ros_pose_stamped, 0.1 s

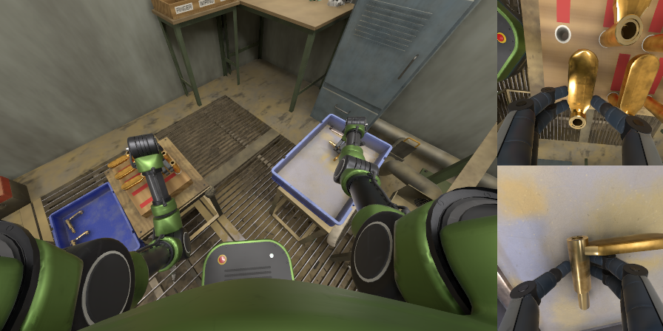R 665 -587 503, -3 4 -100, -55 83 6, 23, tips 0 -20 145, 12 20 147, -12 20 147. L 519 342 639, 2 -5 -100, 76 65 -1, 29, tips 0 23 145, 12 -24 146, -12 -22 147. Base. Head -4 58. Camera 102 -5 1283, 53 -4 -85, -7 -100 0
right_pose: {position: {x: 0.6649, y: -0.5869, z: 0.5025}, orientation: {x: 0.288, y: -0.957, z: -0.026, w: 0.010}}
right_gripper: {position: 0.0231}
right_thumb: {thumb_x: 0.0000, thumb_y: -0.0202, thumb_z: 0.1450}
right_index: {index_x: 0.0115, index_y: 0.0200, index_z: 0.1466}
right_middle: {middle_x: -0.0115, middle_y: 0.0200, middle_z: 0.1466}
left_pose: {position: {x: 0.5186, y: 0.3424, z: 0.6386}, orientation: {x: 0.418, y: 0.908, z: -0.016, w: 0.021}}
left_gripper: {position: 0.0287}
left_thumb: {thumb_x: 0.0000, thumb_y: 0.0228, thumb_z: 0.1455}
left_index: {index_x: 0.0115, index_y: -0.0235, index_z: 0.1459}
left_middle: {middle_x: -0.0115, middle_y: -0.0224, middle_z: 0.1471}
base: {forward: 0.0000, left: 0.0000, turn_left: 0.000}
head: {pan: -0.070, tilt: 1.012}

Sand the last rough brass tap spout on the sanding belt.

right_pose: {position: {x: 0.6638, y: -0.5866, z: 0.5007}, orientation: {x: 0.287, y: -0.957, z: -0.029, w: 0.012}}
right_gripper: {position: 0.0060}
right_thumb: {thumb_x: 0.0000, thumb_y: -0.0003, thumb_z: 0.1360}
right_index: {index_x: 0.0115, index_y: 0.0030, index_z: 0.1406}
right_middle: {middle_x: -0.0115, middle_y: 0.0030, middle_z: 0.1406}
left_pose: {position: {x: 0.5183, y: 0.3422, z: 0.6331}, orientation: {x: 0.418, y: 0.908, z: -0.016, w: 0.021}}
left_gripper: {position: 0.0135}
left_thumb: {thumb_x: 0.0000, thumb_y: 0.0034, thumb_z: 0.1388}
left_index: {index_x: 0.0115, index_y: -0.0066, index_z: 0.1400}
left_middle: {middle_x: -0.0115, middle_y: -0.0052, middle_z: 0.1413}
base: {forward: 0.0000, left: 0.0001, turn_left: 0.000}
head: {pan: -0.071, tilt: 1.012}
